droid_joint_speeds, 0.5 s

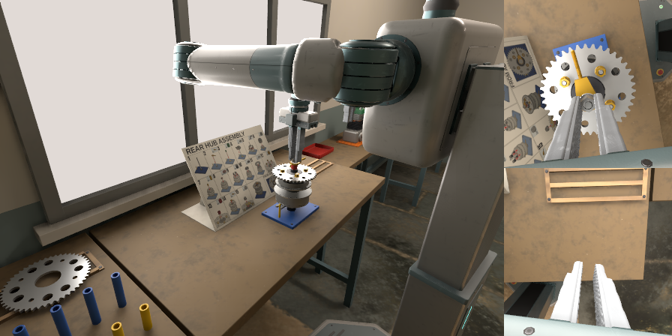R joints 101 66 -99 134 -86 87 -112, 434 -318 295, 0 1 -100, 0 -100 -1, 16. L joints 91 22 -101 134 83 -82 24, 390 53 222, 0 0 -100, -100 -4 0, 18. Torso joints 868. Base. Camera -228 752 579, 71 -58 -40, -63 -78 1

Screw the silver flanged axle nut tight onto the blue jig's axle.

[0.00, 0.00, 0.00, 0.00, 0.00, 0.00, 0.00, 0.87, 0.08, -0.02, -0.09, 0.01, 0.00, 0.10, -2.06, 1.00, 0.001, 0.000, 0.000, 0.000]
